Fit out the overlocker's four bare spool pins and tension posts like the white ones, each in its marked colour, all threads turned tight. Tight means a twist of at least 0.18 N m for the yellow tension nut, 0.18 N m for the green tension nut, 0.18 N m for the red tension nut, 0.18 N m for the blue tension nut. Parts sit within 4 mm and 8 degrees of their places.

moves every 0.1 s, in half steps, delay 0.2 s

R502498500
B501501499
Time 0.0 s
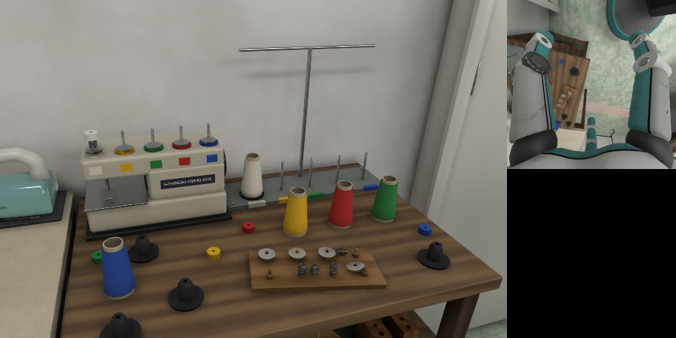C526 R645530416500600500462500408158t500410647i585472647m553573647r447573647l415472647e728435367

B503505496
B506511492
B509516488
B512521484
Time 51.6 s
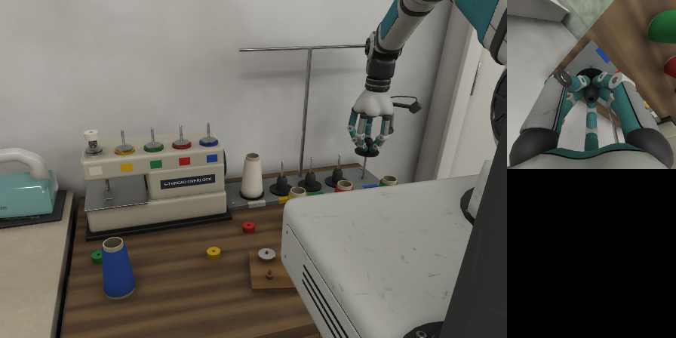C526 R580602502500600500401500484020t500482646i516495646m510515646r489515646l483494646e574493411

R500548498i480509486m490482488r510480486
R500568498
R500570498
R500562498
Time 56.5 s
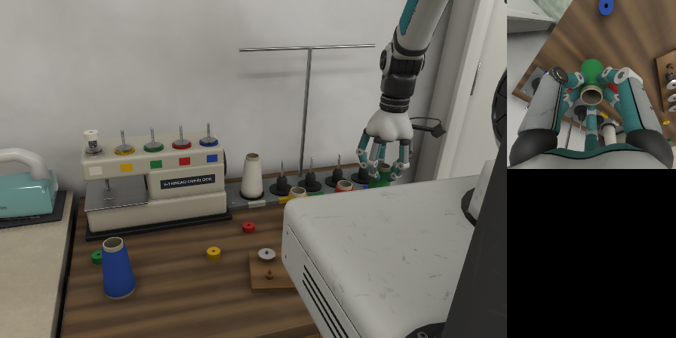C526 R576600464500600500401500484033t500476646i524492646m515520646r486520646l477492646e573464394

R433446550
R433448550
R431450552
R431454552
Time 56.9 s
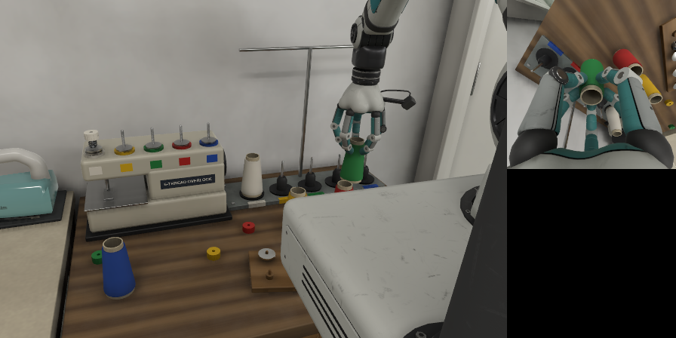C526 R562589475500600500401500484033t500476646i524492646m515520646r486520646l477492646e566464394

R431460552
R435472548
R452496536
R472512521
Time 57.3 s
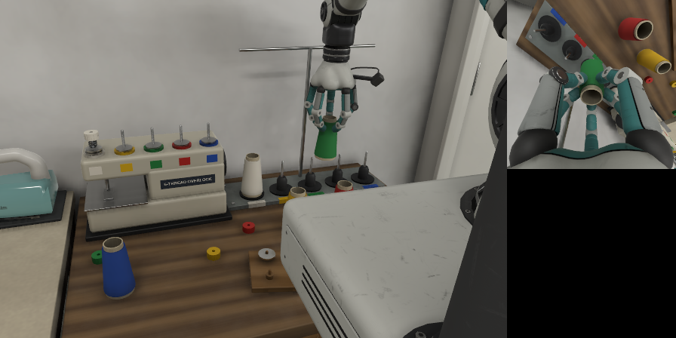C526 R547580486500600500401500484033t500476646i524492646m515520646r485520646l477492646e559468397

R489512509
hold
hold
hold
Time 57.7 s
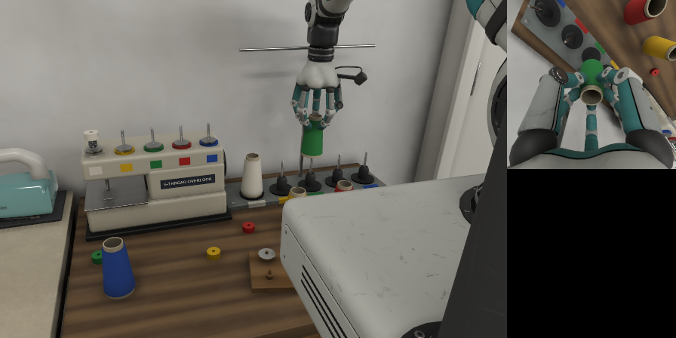C526 R541582490500600500401500484033t500476646i524492646m515520646r485520646l477492646e556473400

hold
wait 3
R504504498
R506514499
R506536499
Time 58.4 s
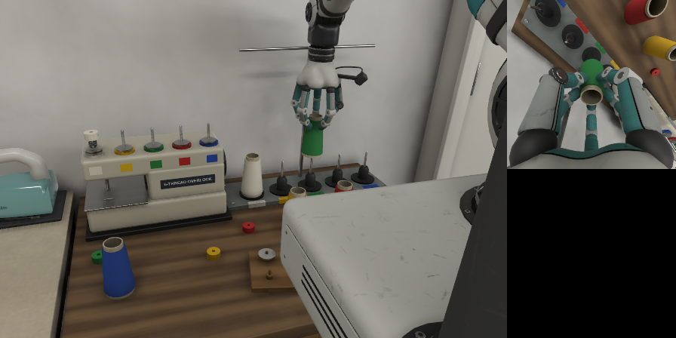C526 R541582490500600500401500484033t500476646i524492646m515520646r485520646l477492646e556473400

R504554498
R502568498
R500570498
R500564498
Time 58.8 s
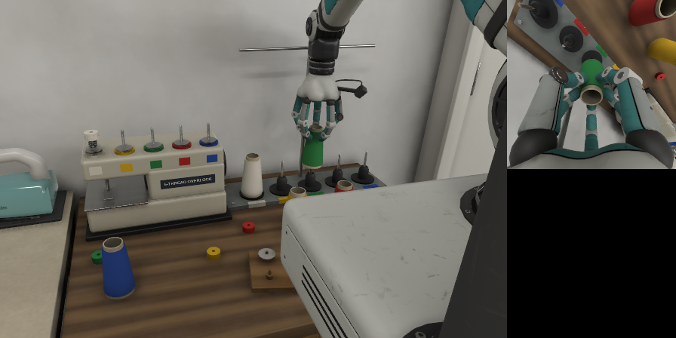C526 R542591490500600500401500484033t500476646i524492646m515520646r485520646l477492646e556477402

R500552498t500512494i484505492m490486492r510487492l516505491
R502528498t500504499i494502498m496495498r504495498l506502498
R502506498t500499500i501500500m500501500r500501500l499500500
hold
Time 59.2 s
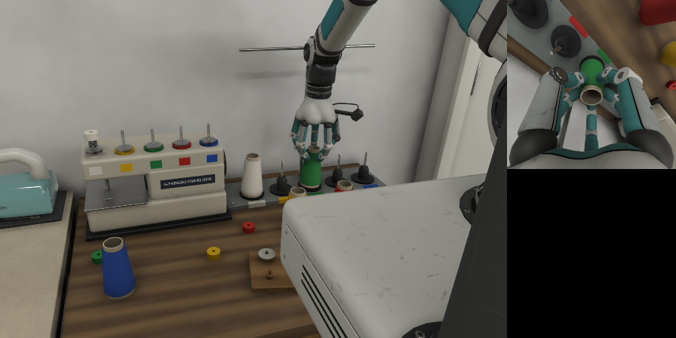C526 R542604490500600500401500484034t500476646i524492646m515520646r485520646l477492646e555484406

Rm500500499r500500499
Rt500499499i500499499m500500499r500500499l500500499
Rt500497500i502499500m502502500r498502500l498499500
Rt500494500i505498500m503504500r497504500l494498500
R502490498i505498500m503504500r497504500
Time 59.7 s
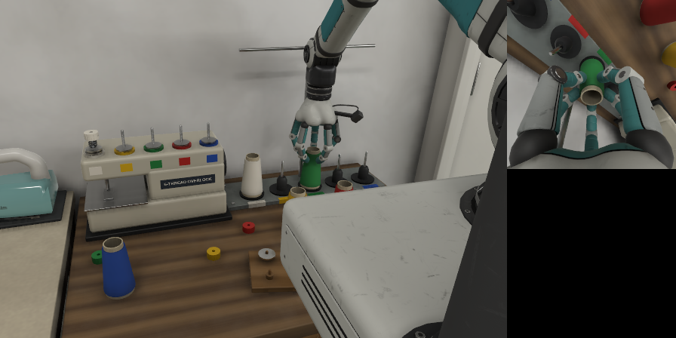C526 R542604490500600500401500484038t500473646i526492646m516522646r484522646l475492646e555485406

R500462498i503499500m502502500l496499500
R503438488
R514440453
R528458418
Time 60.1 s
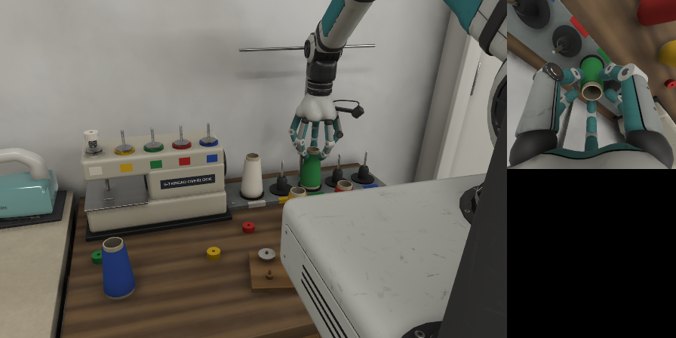C526 R542600490500600500401500484048t500468646i530490646m519526646r481526646l470490646e556483406

R536476399
R536488393
R536496393
R534500399
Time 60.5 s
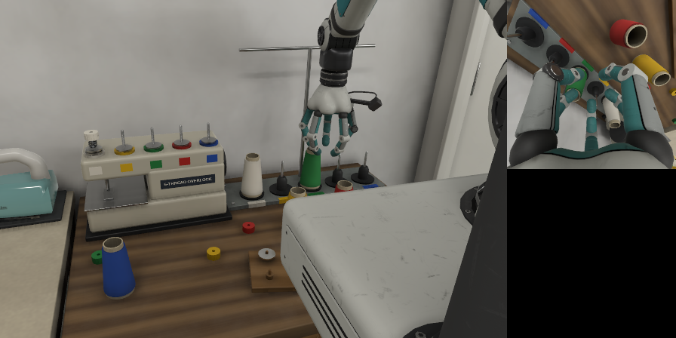C526 R548592473500600501401500484048t500468646i530490646m519526646r481526646l469490646e558467396

R528506418
R520508442
R511506469
hold
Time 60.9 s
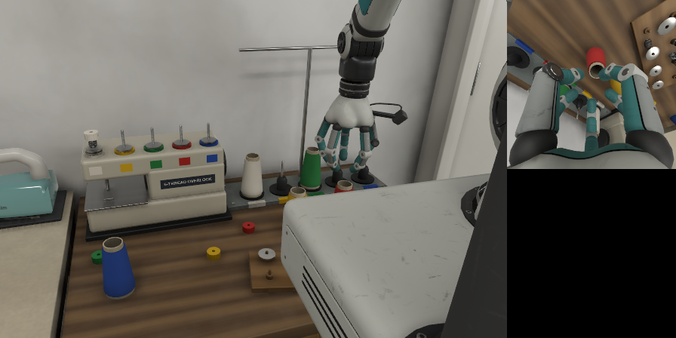C526 R554593454500600501401500484048t500468646i530490646m519526646r481526646l469490646e561456386

hold
R500502500
R500528498
R502554498
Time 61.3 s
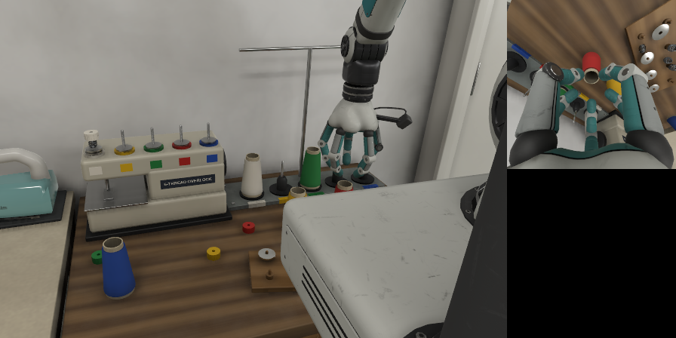C526 R555594452500600500401500484048t500468646i530490646m519526646r481526646l469490646e562455384

R502568500
R502562500t500501500m499499500l501500500
R500538498t500504500i496501500m497497500r502497500l504501500
R500514498
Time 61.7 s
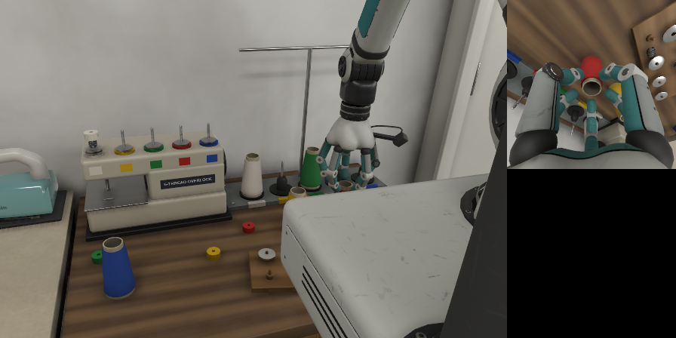C526 R555607452500600500401500484048t500468646i530490646m519526646r481526646l469490646e561462392

Rt500504500m497496500l504501500
R502498498t500504500i496501500m498496500r502497500l504501500
R502498498t500504500m498496500r502497500l504501500
Rt500504500i496501500m501500500r502497500l504502500
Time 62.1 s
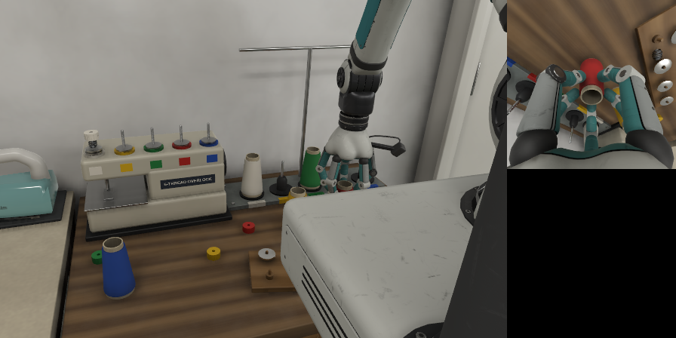C526 R555609452500600500401500484040t500472646i527491646m516522646r483524646l473491646e561463393

R502496500t500499500i501500500r502497500l500501500
R504480504t500501500i499500500m499498500r500499500l501500500
R509458515t500507497i491503496m493490495r505493496l509502496
R519438538t500514494i482506492m488484491r510486492l518506491
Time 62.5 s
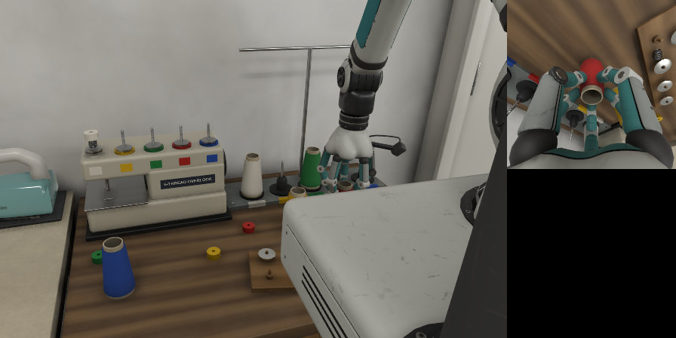C526 R555608452500600500401500484038t500474647i526492647m516522647r485522647l475492647e561463393

R526428561t500517491i478507488m486481487r513482488l523508487
R531426575
R533428579m487481488l521507488
R528434583
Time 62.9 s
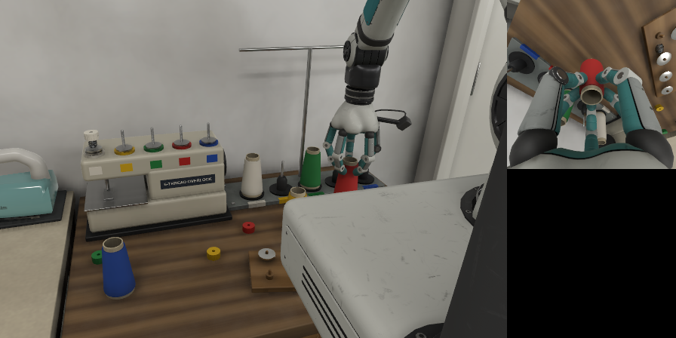C526 R559593464500600500401500484033t500476646i523493646m514520646r485520646l477493646e564460390

R520442588
R507458595
R493474596
R485496579
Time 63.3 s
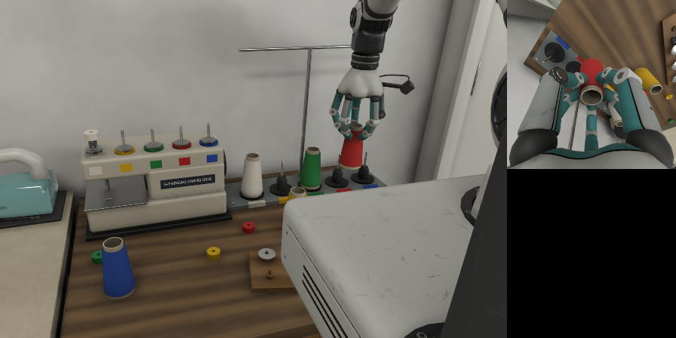C526 R564582480500600500401500484033t500476646i523493646m514520646r485520646l477493646e566463394

R485508555
R491508527
hold
hold
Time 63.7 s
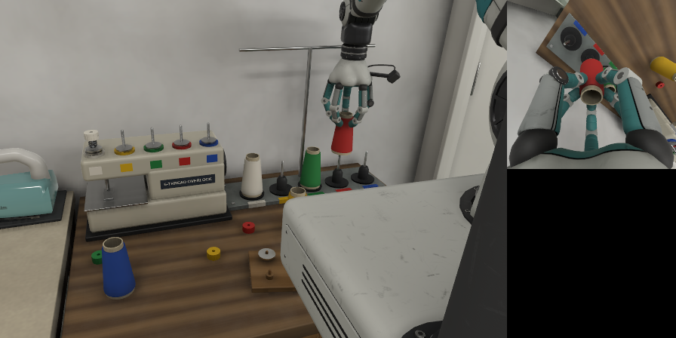C526 R561582496500600499401500484033t500476646i523493646m514520646r485520646l477493646e565476403

hold
R502504498l521508488
R502514498
R502534498
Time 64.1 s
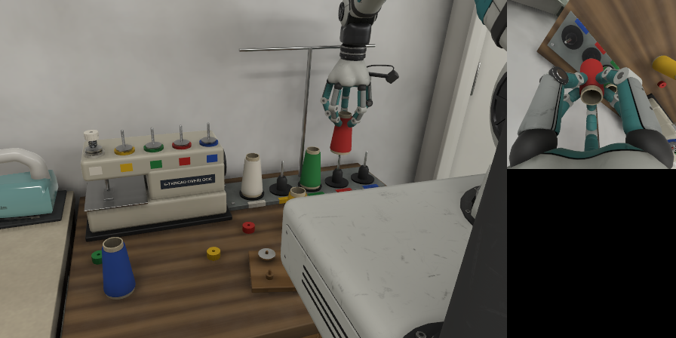C526 R561582496500600500401500484033t500476646i523493646m514520646r485520646l477493646e565477403

R502552498
R502568498
R500572498
R500564498
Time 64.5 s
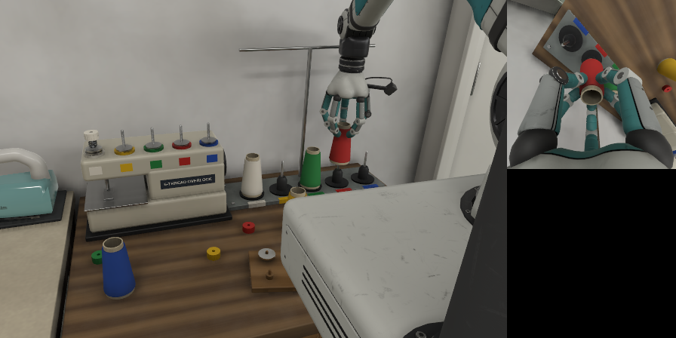C526 R561591496500600500401500484033t500476646i523493646m515520646r485520646l477493646e565480405

R500550498t500511494i484505492m490485491r510487492l516506491
R502526498t500504499i494502498m496495498r503495498l506502498
Rt500499500i501500500m500501500r499500500l499500500
hold
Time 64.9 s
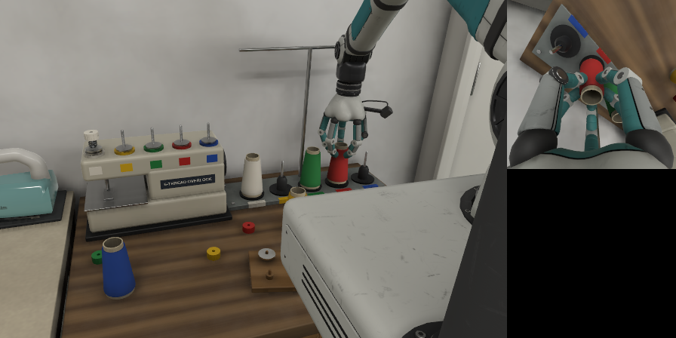C526 R561604496500600500401500484034t500476646i523492646m515520646r485520646l477493646e565488409

Rm501500500r500501500
Rt500499500i501500500m501500500l500500499
Rt500497500i503499500m502502500r499502500l498499500
R500498498t500494500i505498500m503504500r497504500l495498500
Rm503504500r496505500l495498500
Rt500497500m502502500r498503500
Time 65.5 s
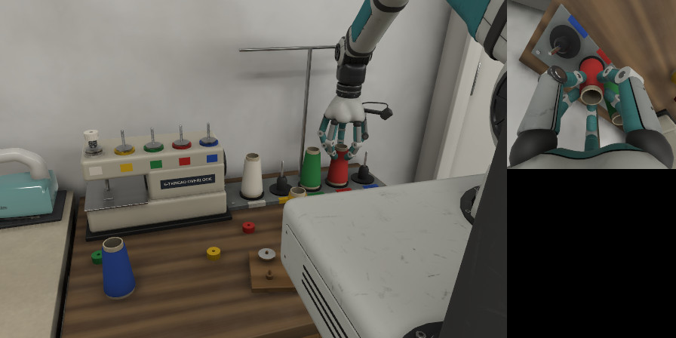C526 R561604496500600500401500484039t500473647i526492646m516523647r484522646l474492646e565488409

R500486498
R500458498
R493440485
R472446453
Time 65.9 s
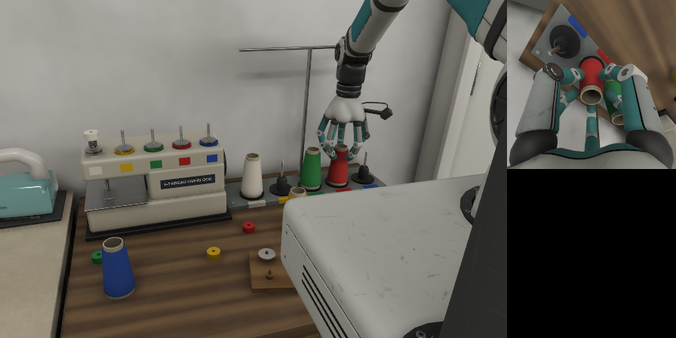C526 R561604496500600500401500484048t500468647i530490646m519526647r481526646l470490646e565488409

R453464423
R444478410
R444490406
R443494406
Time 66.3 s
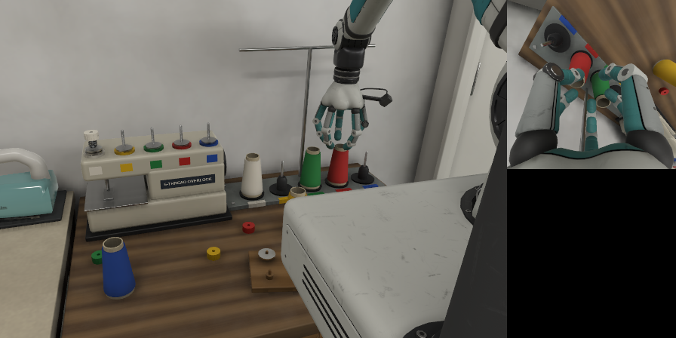C526 R555593488500600500401500484048t500468647i530490646m519526647r481526646l469490646e562475402

R443496406
R444496408
R444498408
R444500408
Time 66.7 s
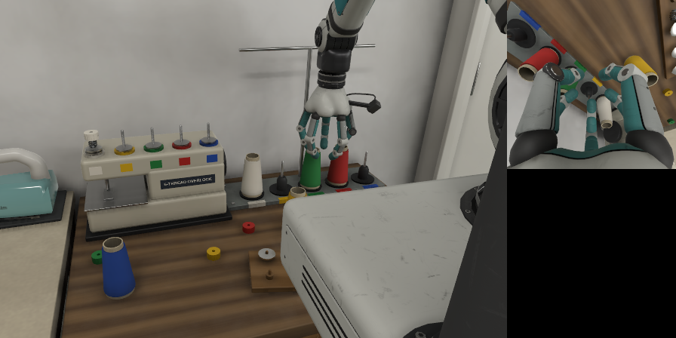C526 R543592468500600501401500484048t500468647i530490646m519526647r481526646l469490646e556462392

R450504415
R460506432
R474508453
R490504479
